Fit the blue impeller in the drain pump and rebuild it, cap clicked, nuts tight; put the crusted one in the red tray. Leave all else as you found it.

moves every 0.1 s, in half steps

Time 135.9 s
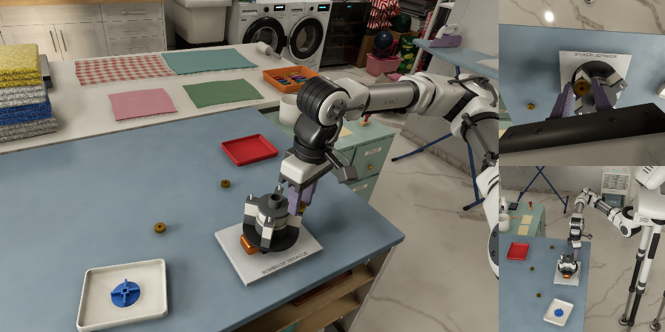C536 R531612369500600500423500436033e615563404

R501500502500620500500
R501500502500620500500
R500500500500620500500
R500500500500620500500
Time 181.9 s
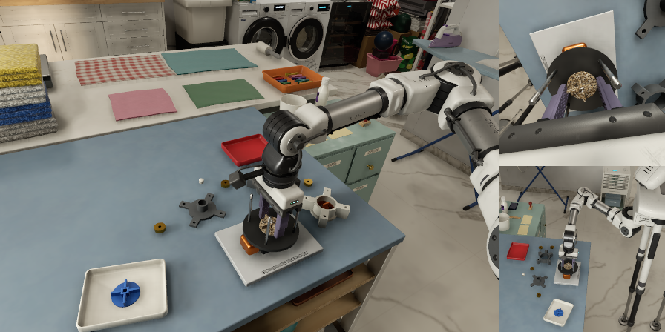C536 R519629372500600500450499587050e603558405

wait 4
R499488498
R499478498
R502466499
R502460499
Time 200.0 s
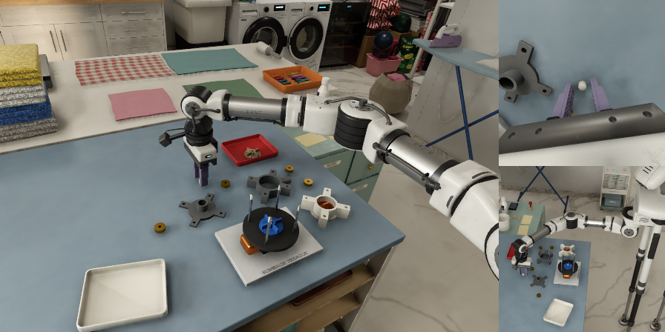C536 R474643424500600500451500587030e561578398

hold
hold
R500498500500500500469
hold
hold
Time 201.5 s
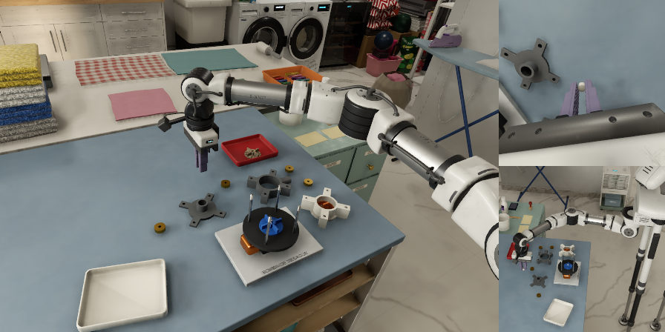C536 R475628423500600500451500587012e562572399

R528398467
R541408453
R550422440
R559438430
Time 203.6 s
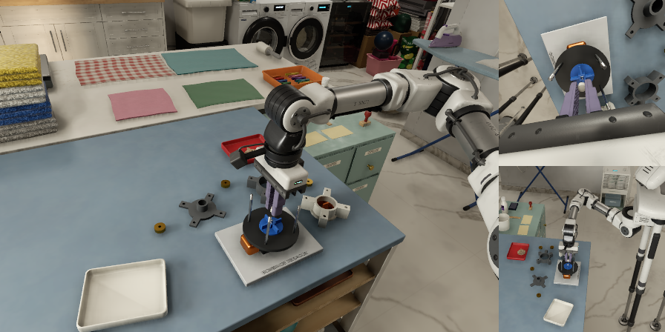C536 R519617372500600500450500587012e604561405

R500514500
R498528501
R499532498
R500528500
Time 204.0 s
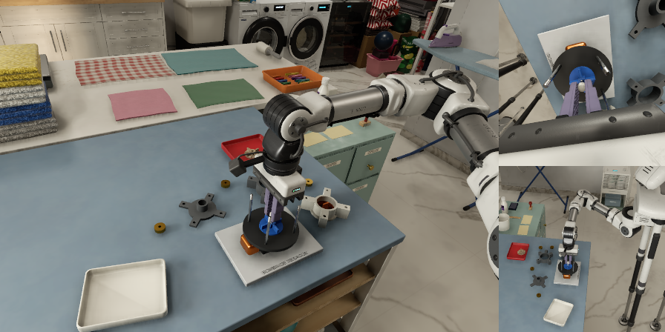C536 R519622372500600500450500587012e603563405

R500522500
R500520500
R500518500
R499516498
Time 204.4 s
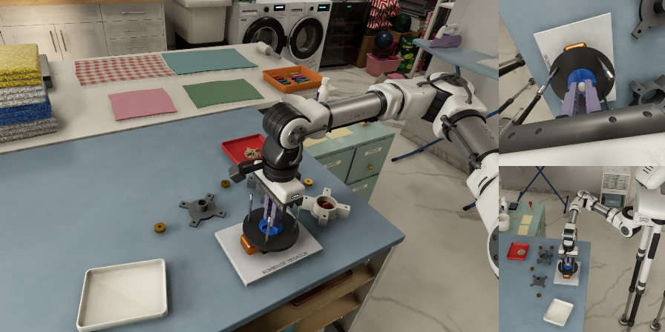C536 R519625373500600500450500587012e603565406

R499514498
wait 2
R499510498
R499506498
R499500498
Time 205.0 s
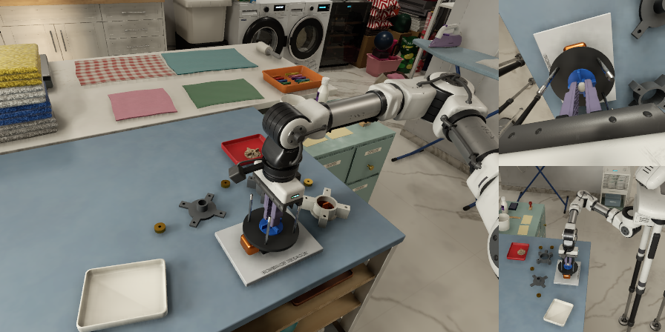C536 R519625373500600500450500587012e603564406

R499496498
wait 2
R499498498
R499498498498500501514
R499500498
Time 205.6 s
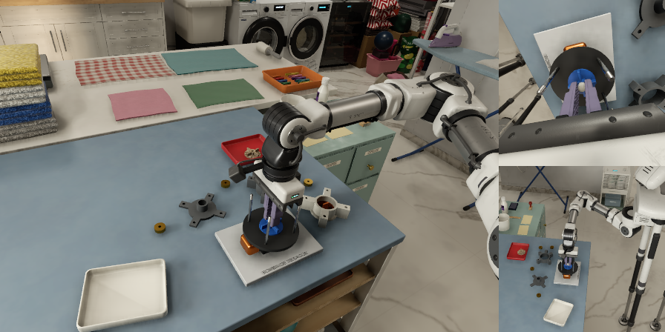C536 R519625373500600500450500587012e603564406

hold
hold
hold
hold
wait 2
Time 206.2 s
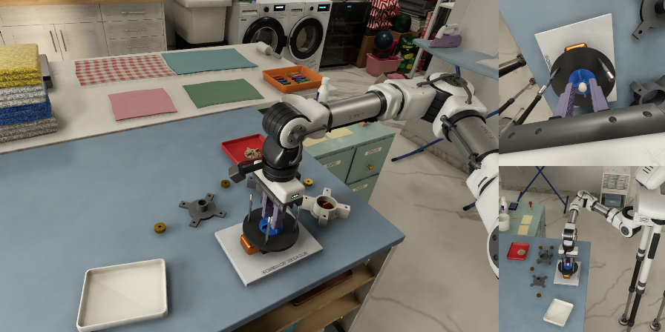C536 R519625372500600499450500587026e603565406

R500484500
R500468500
R501450502
R501440502
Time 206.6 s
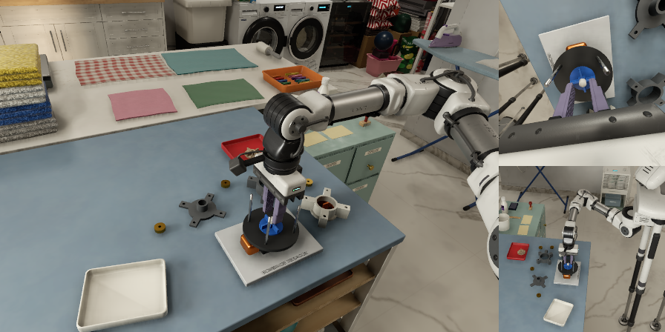C536 R519621372500600499450501587026e604562405

R498434501e501474496
R500436506500500500540e501478496
R502450537500500500540
R505466571500500500540
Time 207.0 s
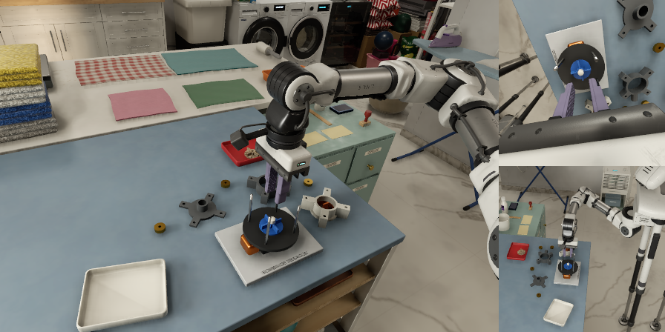C536 R519607375500600500450500587026e605557404

R507486600500500500540
R506502612500500500540
R507518616502500499540
R509530614502500499527
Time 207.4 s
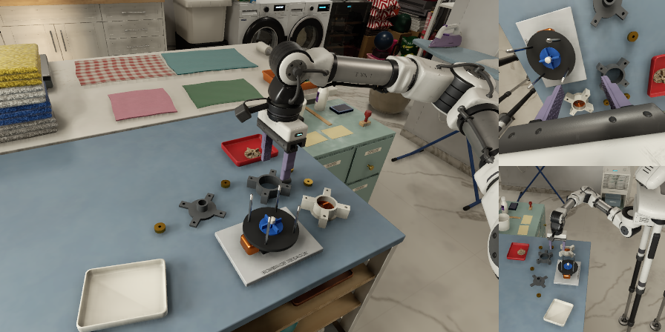C536 R520606396500600499450501587066e610559404

R507546608
R506564598
R504584576
R502596553
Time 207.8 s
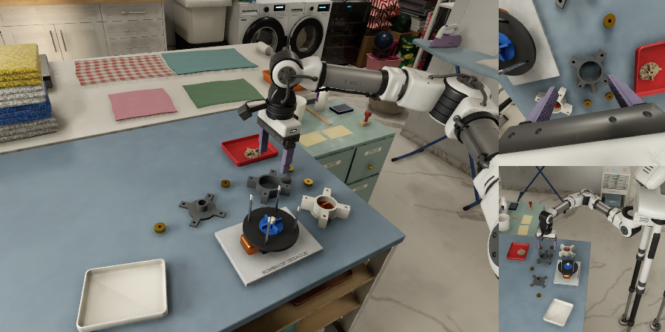C536 R521616415500600499451501587088e611566405

R502588529
R501568510
R500536500
R500514500
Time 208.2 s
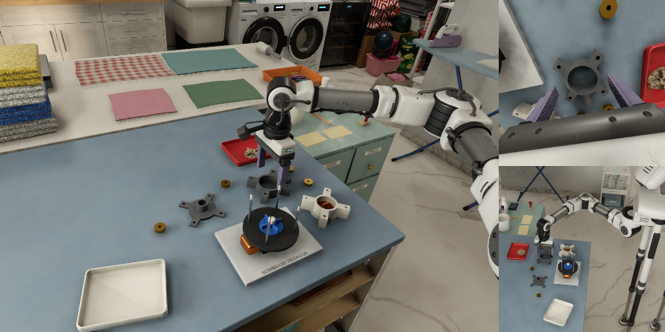C536 R521632420500600500450500587088e611573405

hold
hold
R498512501
R498526501
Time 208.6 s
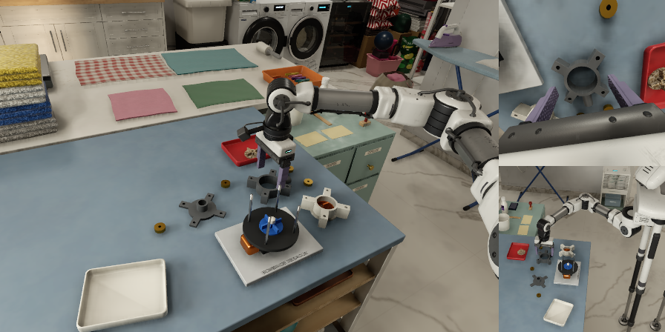C536 R521633420500600500451500587088e611573405

R500538500
R502540499500498500500
R500536500
R499526498
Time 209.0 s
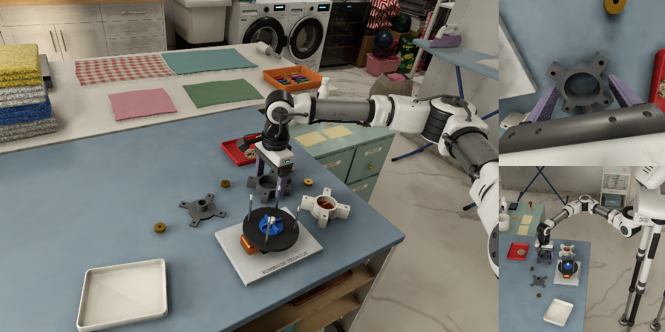C536 R521640420500600500450500587088e611577406

R500514500
hold
R500500500
R500500500500500500460
R500500500500500500460
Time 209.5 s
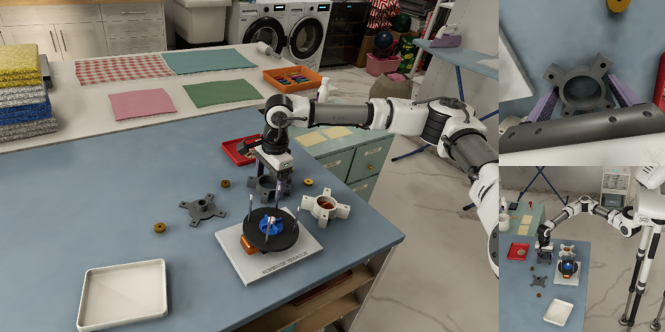C536 R521643420500600500450500586088e611578406

R500500500500500500460
R500500500500500500460
R500500500500500500460
R500500500500500500490
R500500500500500500490
R500500500500500500490
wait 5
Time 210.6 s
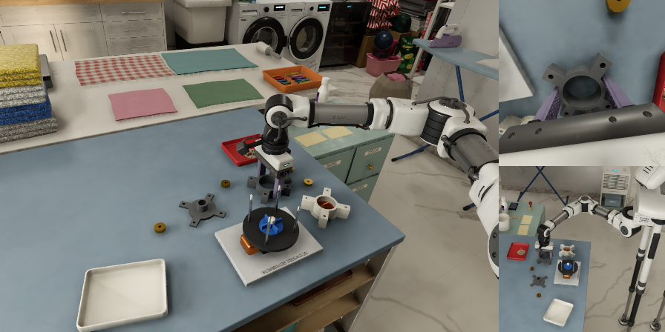C536 R521643420500600500450500586069e611578406

R500482500e498496501
R500458500e501484502
R499428498
R498408494
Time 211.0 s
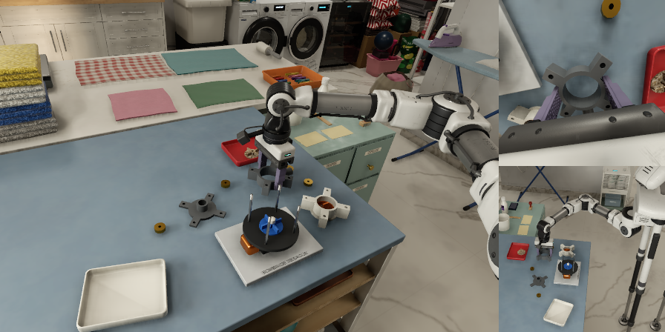C536 R521633420500600500450500586069e611575406

R500396485
R499392475
R497396459
R497406443
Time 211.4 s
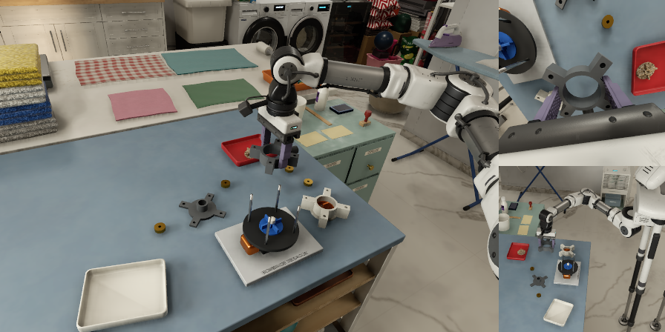C536 R521614415499600500450500586069e611564405

R495430421
R494452404499502498500e491474496
R493476392
R492490388
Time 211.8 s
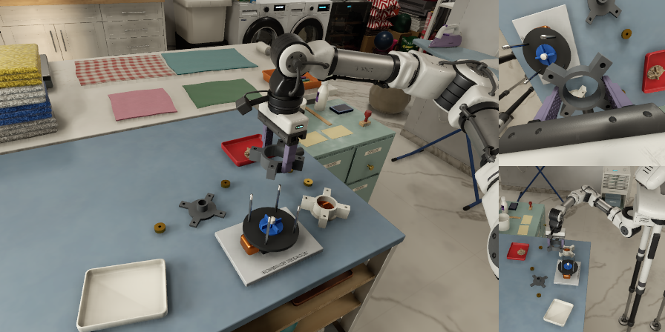C536 R520603394500600501450500587069e610557404

R494498388498500501500
R493502394
R495512416
R497518443
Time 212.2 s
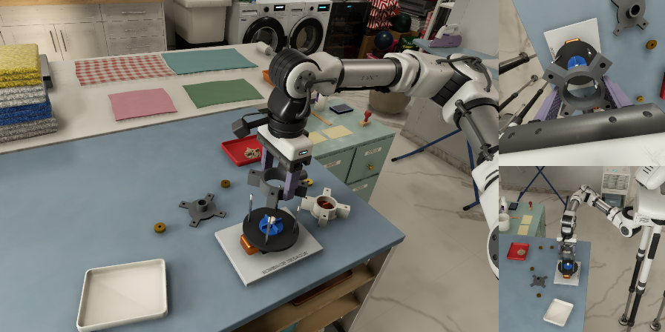C536 R519604374500600500450500587069e605555404

R498516471
hold
hold
hold
R499506502
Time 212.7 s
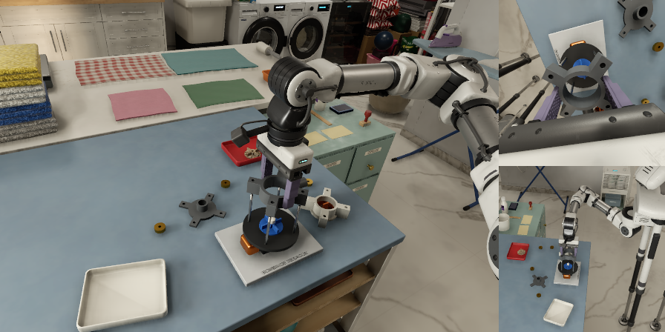C536 R519606372500600500450500587069e604555404

R499514502
R499520502
R500518500
R500512500
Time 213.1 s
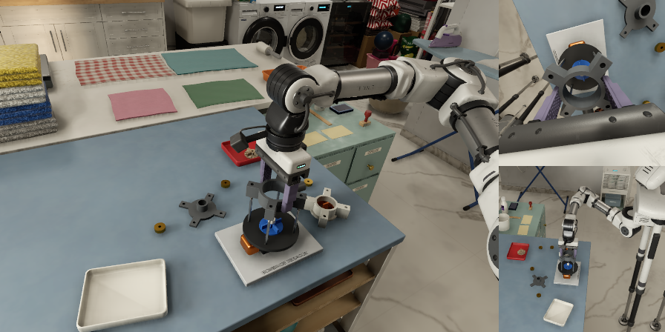C536 R519609373500600500450500587069e604557404

R500504500
hold
hold
R500518500
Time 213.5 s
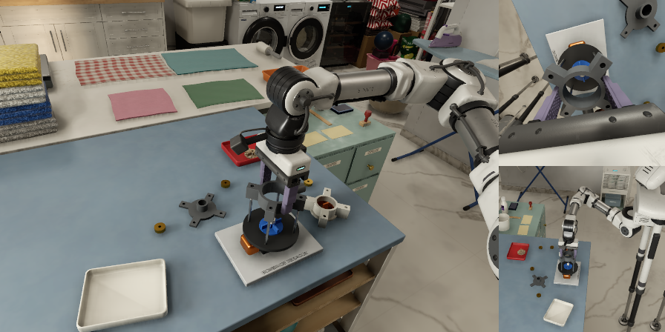C536 R519610373500600500450500587069e604557404

R500538500
R500552500
R500554500
R501556498
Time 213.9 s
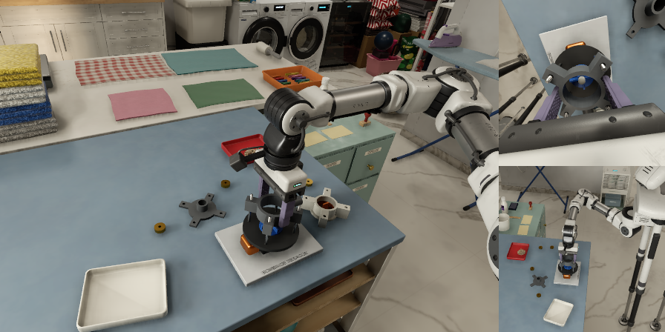C536 R519621373500600500451500587069e604561405

R501554498
R500544500
R500530500
R500514500
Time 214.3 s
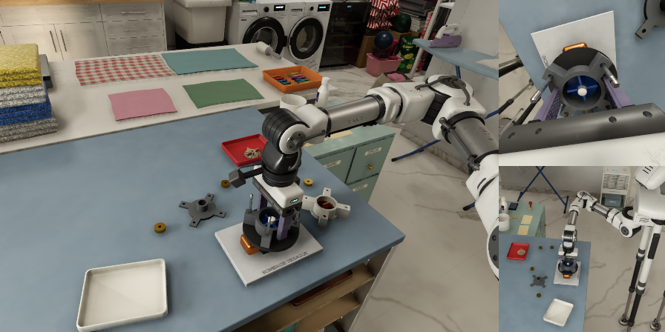C536 R519629372500600500451500587069e603566406

R500504500
hold
hold
R500502500500500500515
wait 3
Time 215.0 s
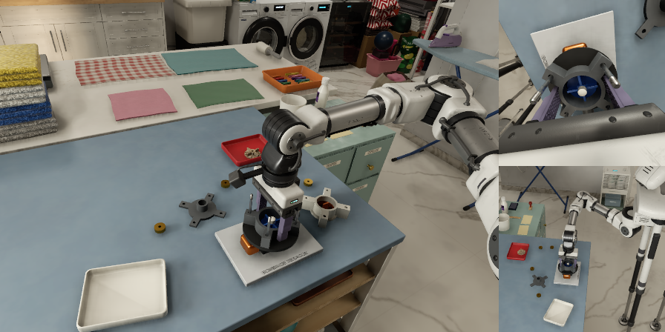C536 R519629373500600500450500587080e603566406

hold
hold
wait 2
R500482500
R500460500
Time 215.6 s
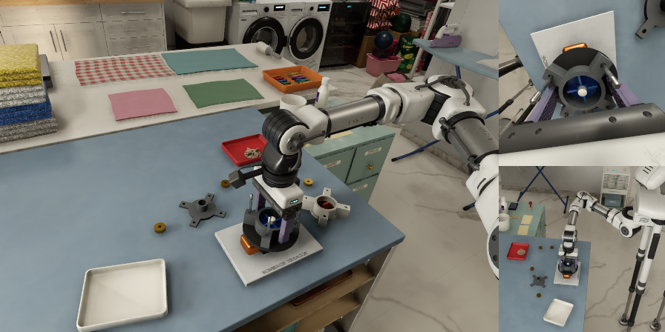C536 R519628372500600500450500587084e603565406

R500438500
R500428500
R501422502e503470495
R504424505500500500494
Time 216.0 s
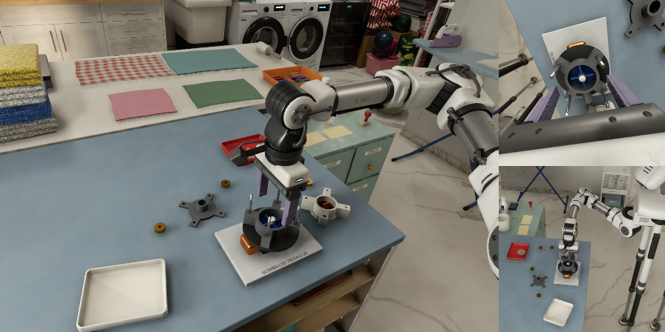C536 R519616372500600500450500587084e604559405

R527442522
R555462543
R579484561
R590500568
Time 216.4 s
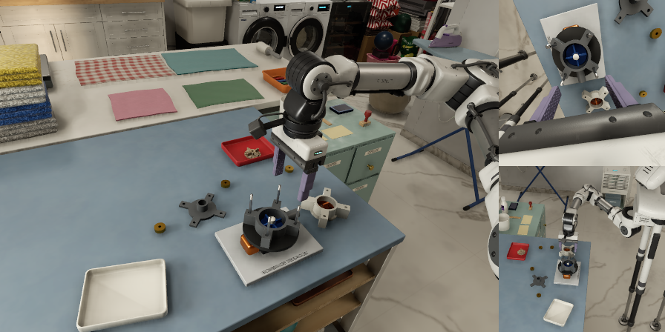C536 R529605380500600500450500587078e616557403

R592516570
R592528568
R586544563
R578560557
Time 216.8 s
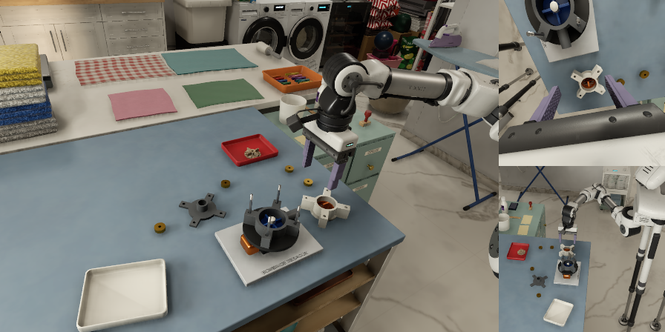C536 R547610394500600500450500587078e637563397

R560580545e563558474
R545590533
R524584518
R510566507
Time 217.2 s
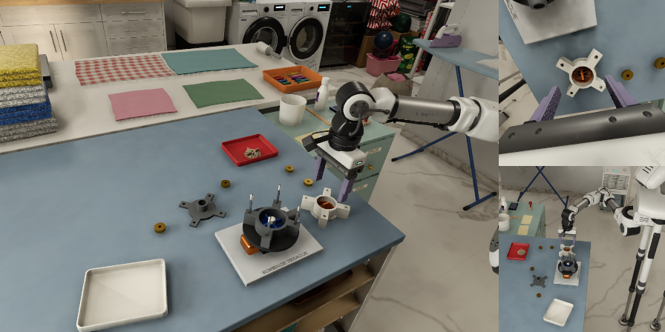C536 R556625401500600500450500587078e647574392

R502536501500500500500
hold
R500500500
hold
R500504500
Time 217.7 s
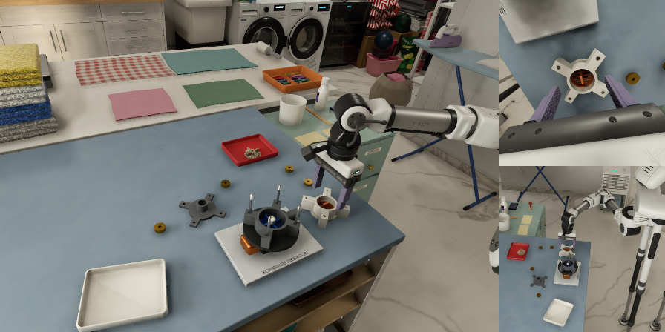C536 R557632402500600500451500587078e647576392

R500522500
R500542500
R500550500500502500500
R500544500
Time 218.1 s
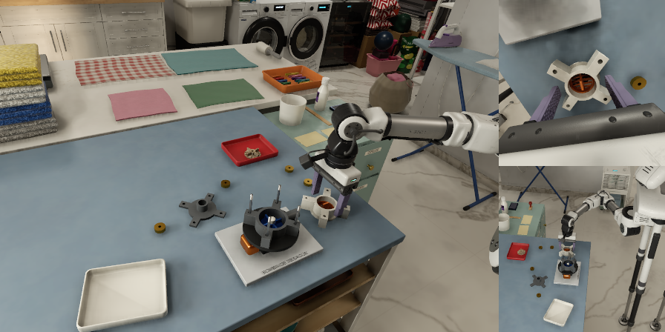C536 R557639402500600500451500587078e647580392

R500526500
hold
hold
R500498500500500500460
R500498500500500500460
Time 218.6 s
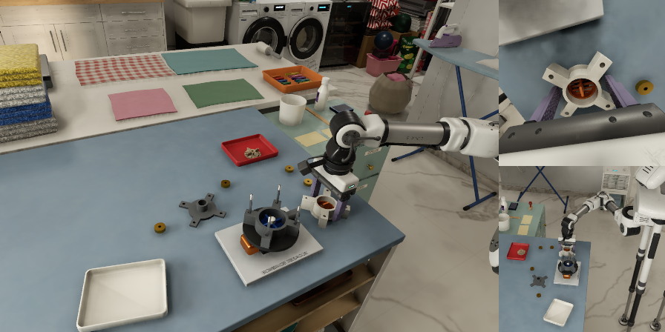C536 R557642402500600500451500587078e647581392

R500500500500500500460
R500500500500500500460
R500500500500500500460
R500500500500500500490
R500500500500500500490
R500500500500500500490
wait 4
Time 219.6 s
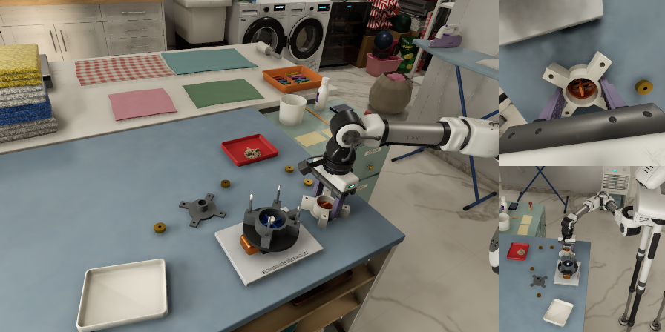C536 R557642402500600500451500587058e647581392

R500482500
R499460498
R498432499
R495412495
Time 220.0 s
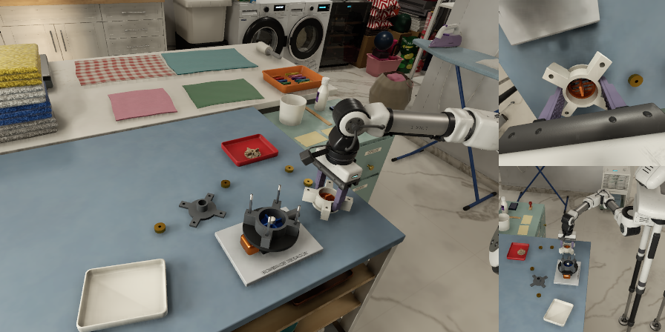C536 R557632402500600500451500587058e647577392

R487398491e488456508
R477394484
R464400475
R451410464
